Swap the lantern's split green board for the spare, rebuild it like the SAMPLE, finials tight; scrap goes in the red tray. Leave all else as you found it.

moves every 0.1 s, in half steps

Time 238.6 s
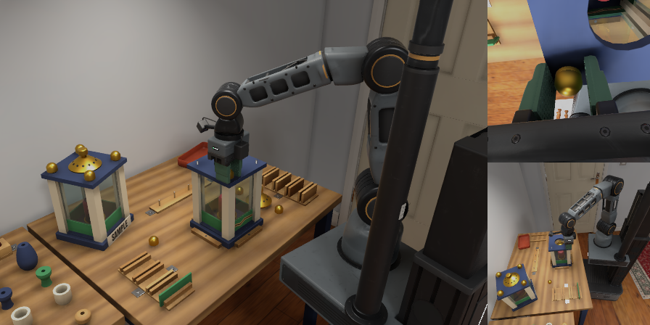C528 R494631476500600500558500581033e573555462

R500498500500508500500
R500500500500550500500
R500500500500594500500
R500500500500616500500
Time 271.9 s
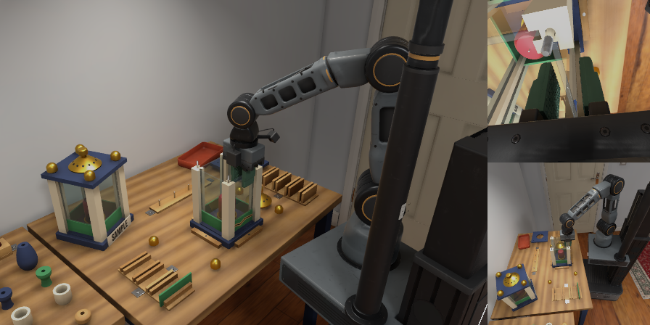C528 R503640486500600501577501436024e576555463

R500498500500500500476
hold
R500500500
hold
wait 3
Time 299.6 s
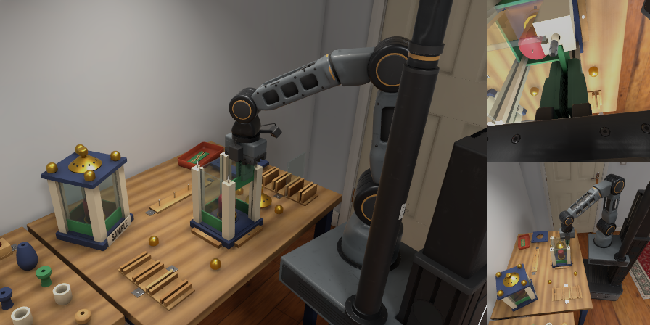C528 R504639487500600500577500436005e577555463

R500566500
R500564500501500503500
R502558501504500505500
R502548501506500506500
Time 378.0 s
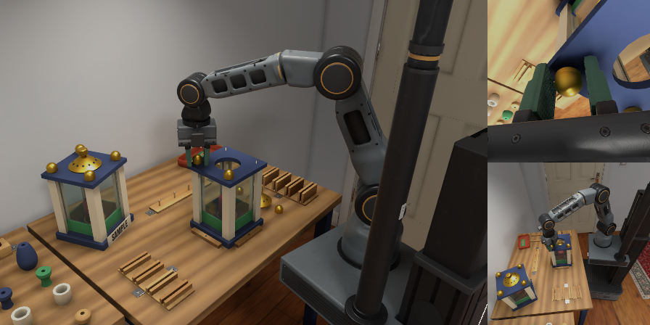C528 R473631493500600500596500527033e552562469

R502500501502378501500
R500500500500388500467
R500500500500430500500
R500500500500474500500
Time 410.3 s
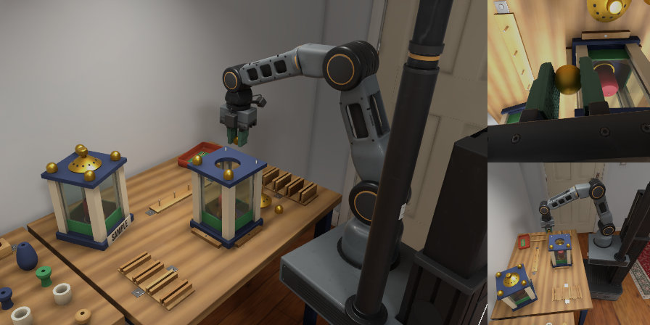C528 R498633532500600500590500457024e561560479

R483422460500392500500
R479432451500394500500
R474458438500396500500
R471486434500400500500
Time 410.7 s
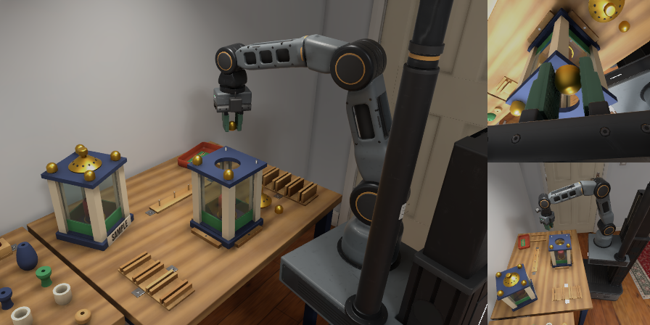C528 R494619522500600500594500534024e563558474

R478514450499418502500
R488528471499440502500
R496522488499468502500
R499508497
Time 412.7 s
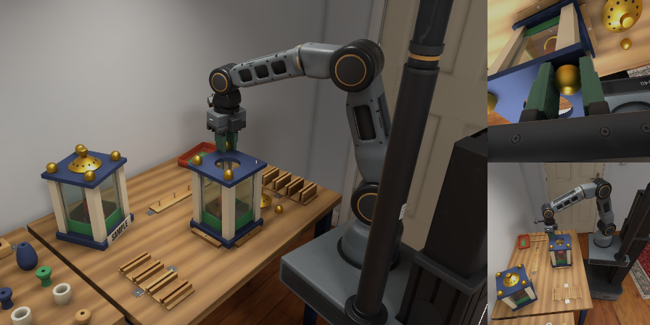C528 R491630514500600500584500553024e562559473

R502504501498616499500
R502504501498622499500
R502504501498622499500
R502504501498622499500
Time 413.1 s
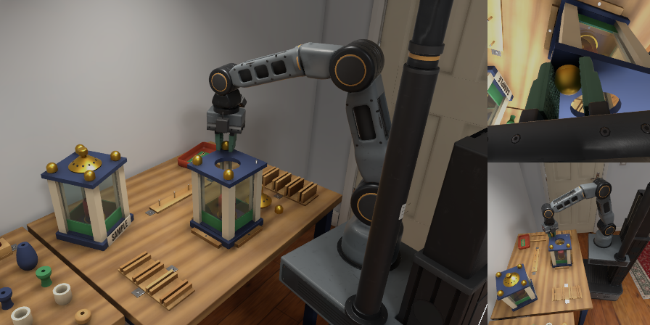C528 R490630514500600500595501469024e562559473

R503504502498622499500
R503504502498622499500
R504504500498622499500
R504502500498622499500
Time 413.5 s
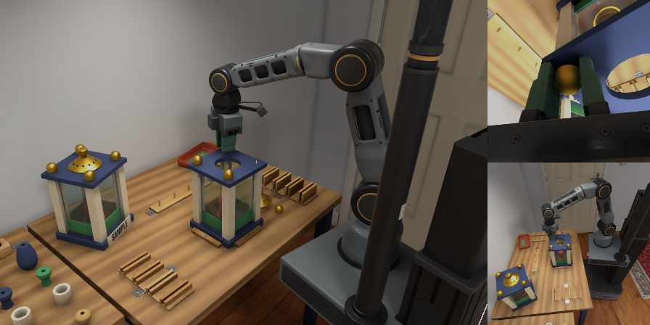C528 R490630514499600501535501406024e562559473

R504502500497622498500
R504502500497622498500
R503502499496622500500
R504502498497622501500
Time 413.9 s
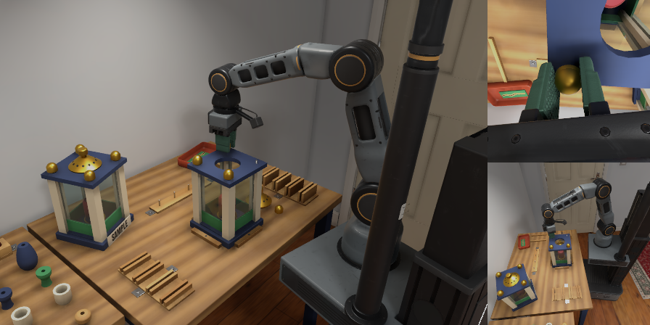C528 R490630514500600501449501414024e562559473

R504502498497624501500
R504502498497622501500
R504502498497622501500
R504502498497622501500
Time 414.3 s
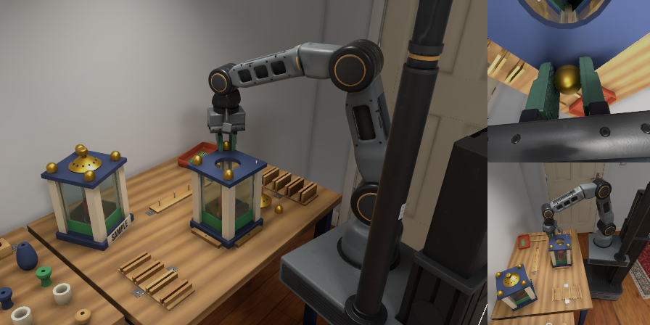C528 R491630514500600501401501486024e562559473

R504502498497622501500
R503502499497622501500
R501502498497622501500
R501502498499622502500
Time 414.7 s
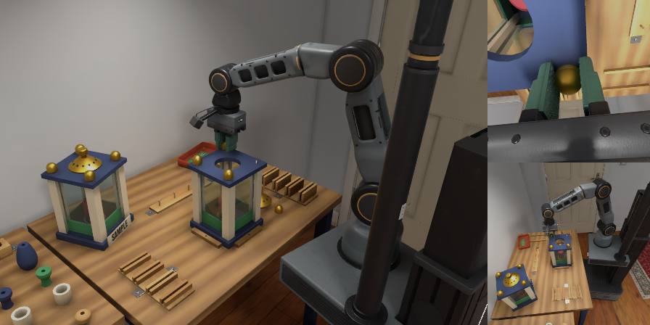C528 R491630514500600500427500568024e562559473

R501502498500622500500
R501502498498622499500
R501502498498622499500
R501502498498614499500
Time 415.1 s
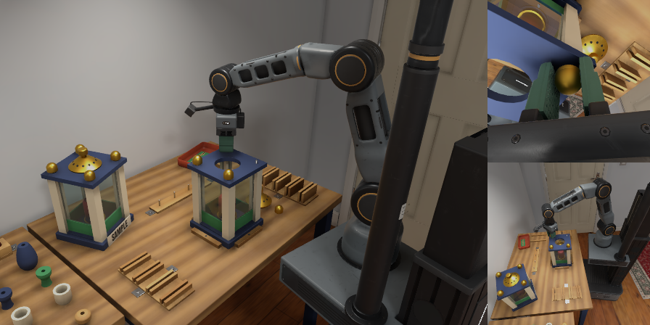C528 R491630514500600501508499600024e562559473

R500502500498572499500
hold
R500502500499504502500
hold
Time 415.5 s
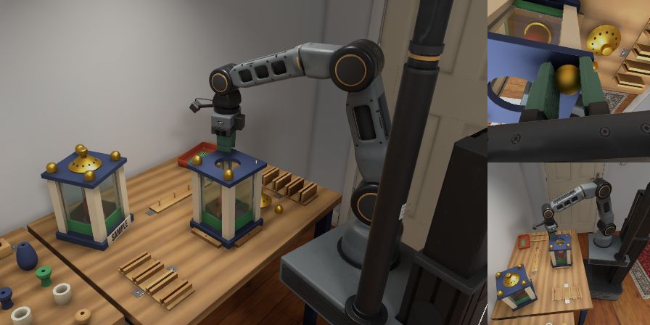C528 R491630514500600501529499596024e562559473

hold
R500502500498500499510
R500502500498500499509
hold
hold
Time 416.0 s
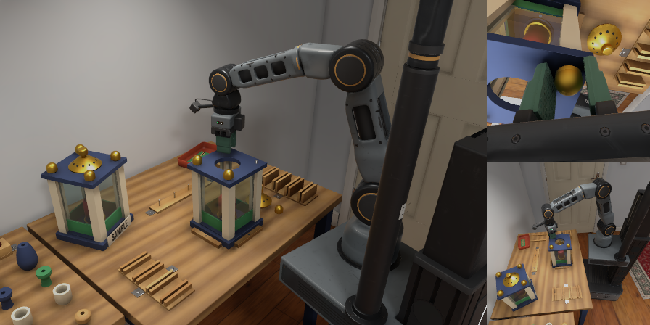C528 R491631514500600500529500596034e561559473

R500500500499490502500
R500500500500450500500
R502500501502406501500
R500500500502384501500
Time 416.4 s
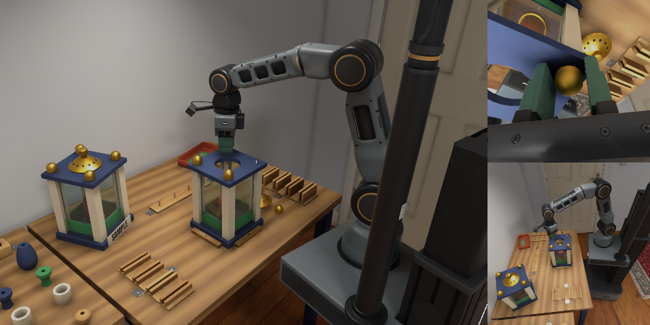C528 R491631514500600500494500600033e562559473

R500498500500380500500
R500500500500378500500
R500500500500378500500
R500500500500378500500
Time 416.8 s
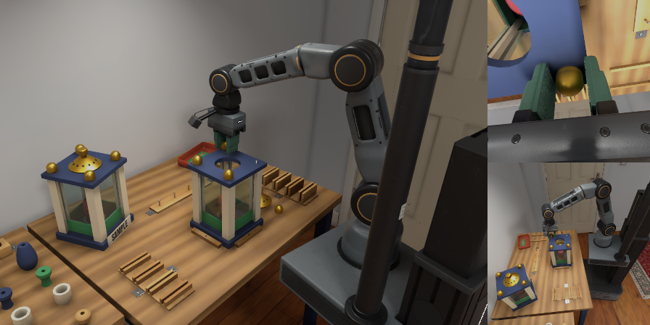C528 R491631514500600500418500558033e562559473

R500500500500378500500
R500500500501380503500
R500500500501380503500
R500500500500378500500
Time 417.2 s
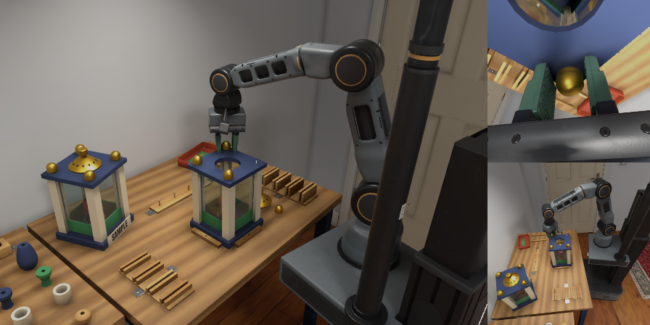C528 R491631514499600500404499473033e562559473

R500500500501378498500
R500500500502378501500
R500500500502380501500
R502500501500380500500
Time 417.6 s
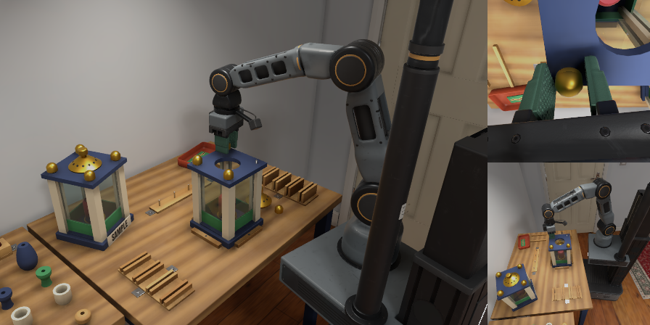C528 R491631514500600500461500408033e562559473

R500500500500380500500
R500500500500378500500
R500500500502378501500
R500500500502380501500
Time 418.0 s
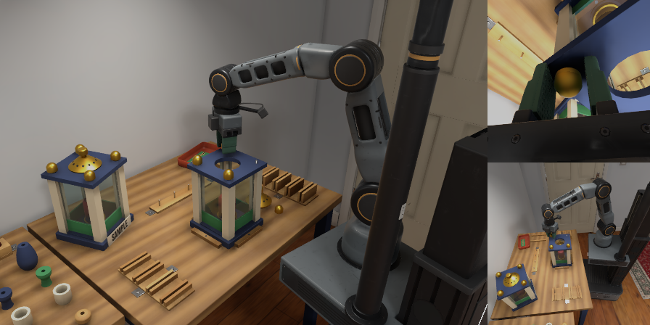C528 R491631514500600500548500412033e562559473

R500498500502380501500
R500500500500378500500
R500500500500378500500
R502500501500380500500
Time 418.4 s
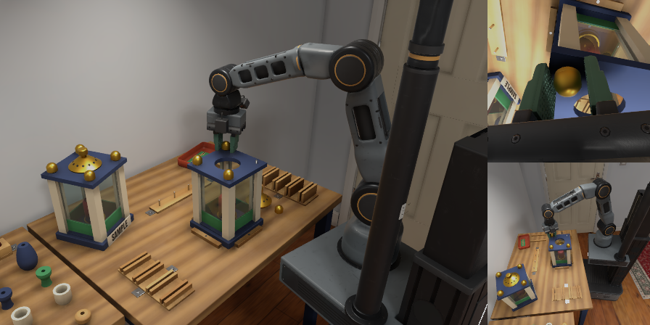C528 R491631514500600500598500482033e562559473

R500500500502380501500
R500500500501378503500
R500500500500386500467
R502500501500428500500
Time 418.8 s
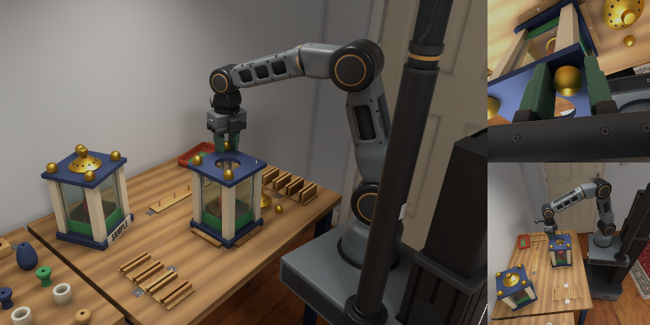C528 R491631514500600500577500564033e562559473

R500500500
hold
R500500500500500500500
hold
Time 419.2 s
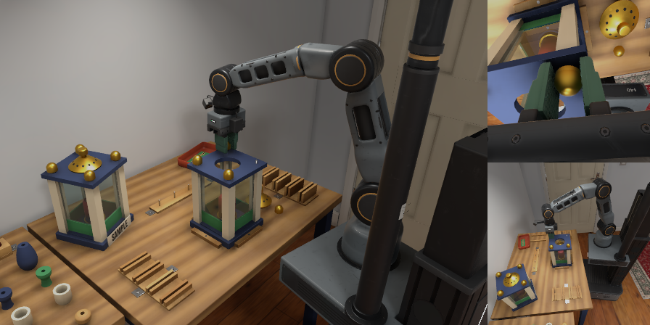C528 R491631514500600500569500573025e562559473

R502500501500508500500
R502500501500550500500
R502500501500594500500
R502500501498618499500
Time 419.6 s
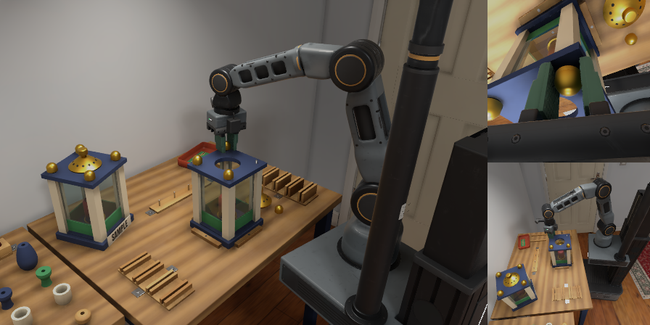C528 R491631514500600500589500545025e562559473

R502500501498622499500
R502500501498622499500
R502500501499622497500
R503500502498622499500
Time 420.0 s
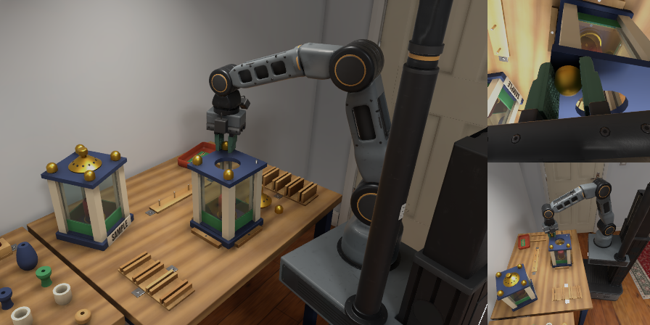C528 R490631514500600500591501459025e562559473

R503500502498624499500
R503500502498624499500
R504500500498622499500
R504500500497622498500
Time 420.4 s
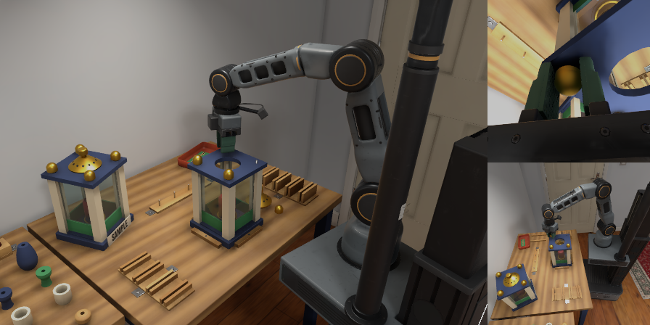C528 R490631514499600501525501403025e562559473

R504500500497622498500
R506500499497622498500
R504500498497622498500
R504500498497624498500
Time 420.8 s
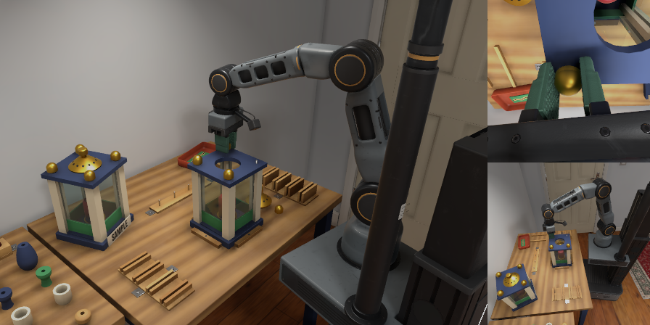C528 R490631514500600501440500420025e562559473

R504500498498624499500
R504500498498622499500
R504500498498622499500
R504500498497622501500
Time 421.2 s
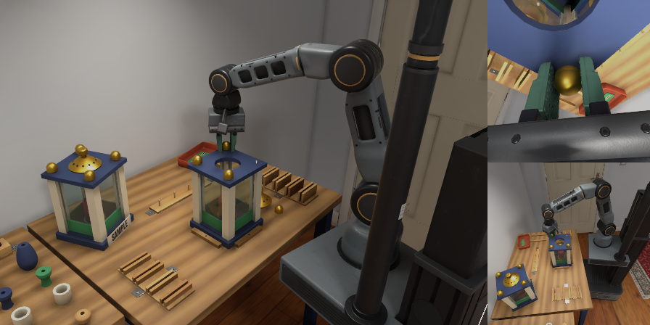C528 R491631514500600501400500497025e562559473

R504500498497622501500
R501500498498624499500
R501500498498624499500
R501500498498622499500
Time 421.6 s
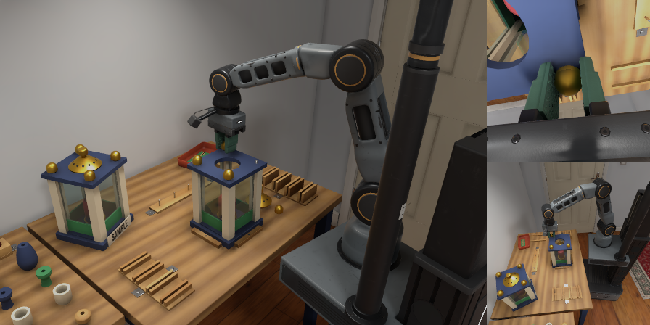C528 R491631514500600500436499577025e562559473

R501500498498620499500
R501500498498622499500
R501500498498614499500
R500500500498572499500
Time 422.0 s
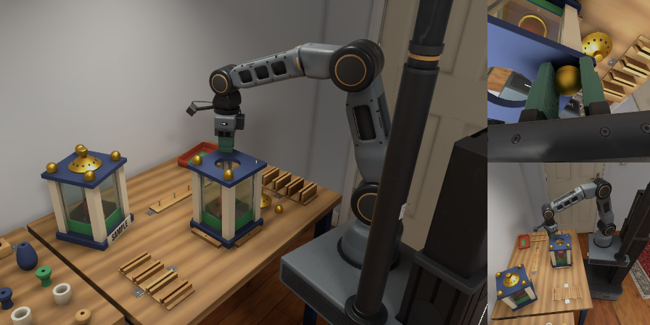C528 R491631514500600501517499598025e562559473

hold
hold
hold
R500500500499500502510
R500500500499500502508
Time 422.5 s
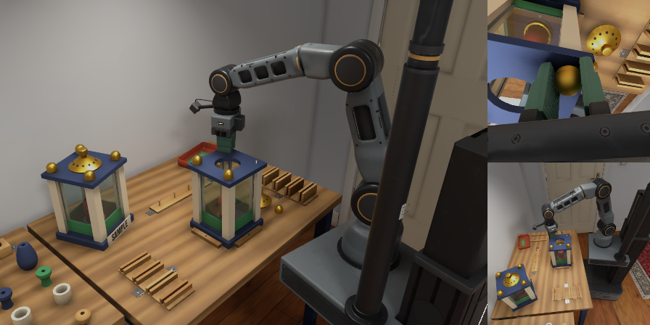C528 R491631514500600501528499596025e562559473

hold
hold
R500498500500474500500
R500498500500426500500
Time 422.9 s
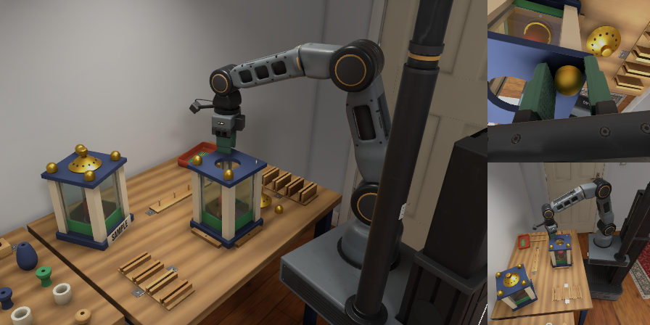C528 R491631514500600500522500598033e562559473

R500500500500392500500
R500502500500380500500
R500500500500378500500
R500500500502378501500
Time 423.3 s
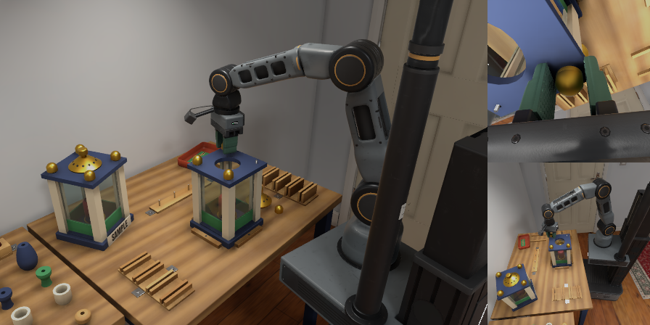C528 R491631514500600500442500581033e561559473

R500500500502378501500
R500500500500380500500
R500498500500380500500
R502500501500380500500
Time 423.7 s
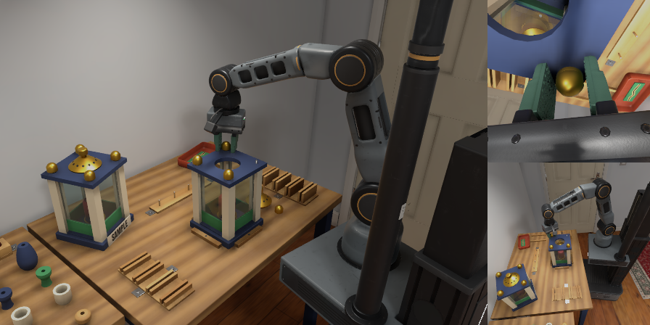C528 R491631514500600500400500506033e562559473

R502500501502378501500
R500500500500378500500
R500500500500378500500
R500500500500378500500
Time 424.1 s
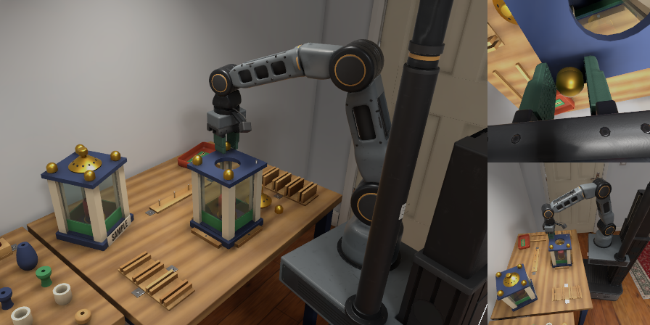C528 R491631514500600500433500426033e562559473

R500500500502380501500
R500500500502380501500
R500500500500378500500
R500500500500378500500
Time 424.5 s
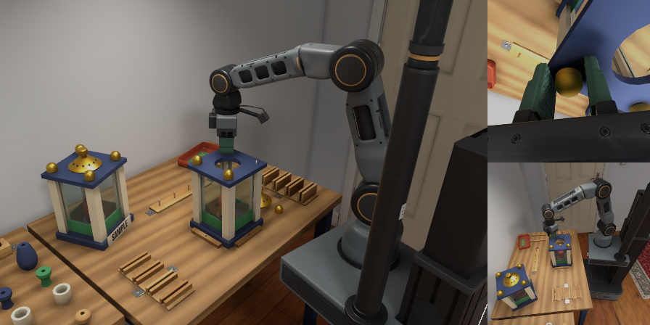C528 R491631514500600500516500401033e562559473

R500500500500380500500
R500500500500380500500
R500500500502378501500
R500500500501378503500
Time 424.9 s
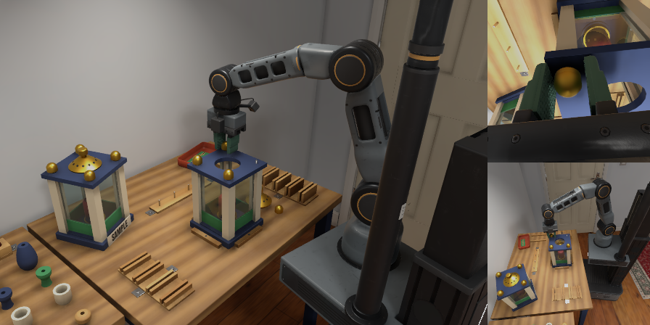C528 R491631514500600500587500451033e562559473

R500498500500380500500
R500500500500380500500
R500500500502378501500
R502500501502378501500
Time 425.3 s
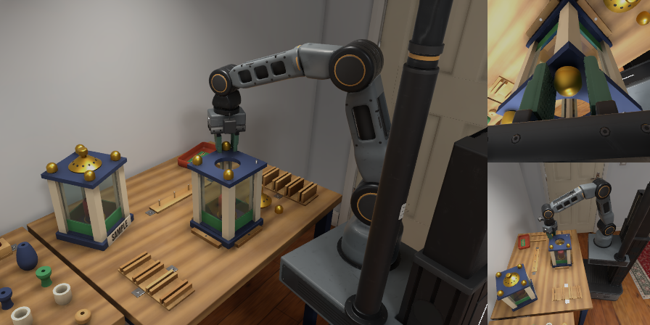C528 R491631514500600500593500537033e562559473

R500500500500406500467
R500500500500454500500
hold
hold
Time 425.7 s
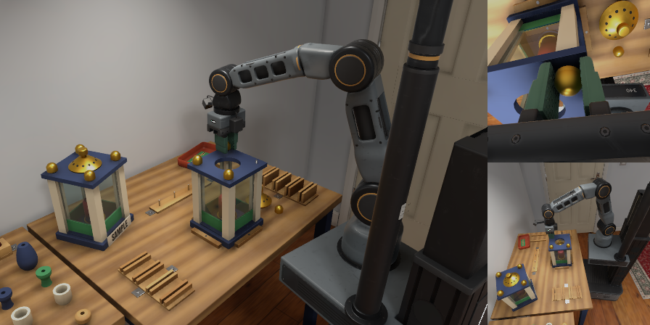C528 R491631514500600500569500573025e562559473

hold
hold
R502500501500528500500
R502500501500574500500
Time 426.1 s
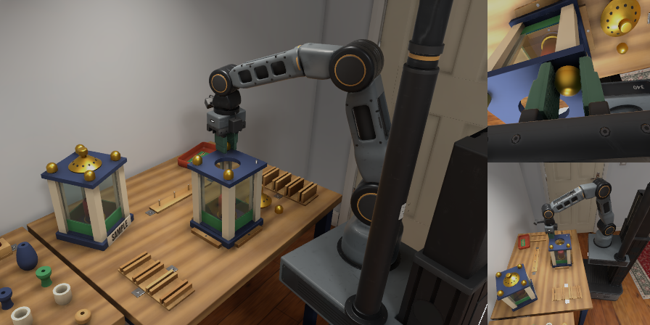C528 R491631514500600500579500562024e562559473

R502500501498608499500
R502500501498620499500
R502500501498624499500
R502500501500624500500
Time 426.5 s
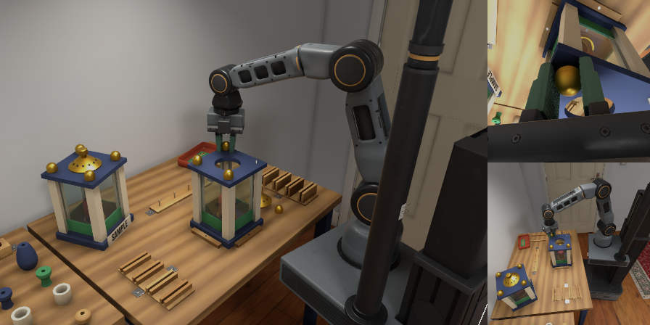C528 R490631514500600500598500480024e562559473

R502500501498622499500
R503500502498622499500
R503500502498624499500
R504500500498624499500
